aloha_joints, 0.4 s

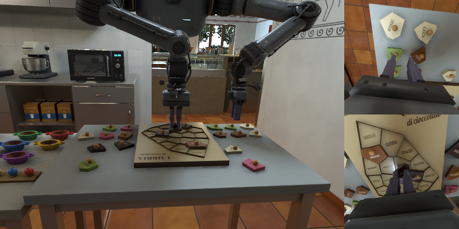R joints 75 10 -109 96 -70 -17 -2, 364 -7 86, 0 0 -100, -5 -100 0, 14. L joints 72 64 -124 130 -52 -36 50, 222 284 70, 0 0 -100, 100 -9 0, 33. Torso joints 666. Base. Camera 1106 -99 349, -95 10 -29, 10 99 3
[1.260, 1.117, -2.164, 2.271, -0.905, -0.635, 0.877, 0.35, 1.306, 0.169, -1.900, 1.672, -1.224, -0.295, -0.028, 0.15, 0.666, 0.000, 0.000, 0.000]

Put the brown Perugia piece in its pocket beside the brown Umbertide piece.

[1.195, 1.380, -2.171, 2.224, -0.739, -0.588, 0.499, 0.35, 1.279, 0.032, -1.901, 1.463, -1.204, -0.255, -0.083, 0.11, 0.666, 0.000, 0.000, 0.000]
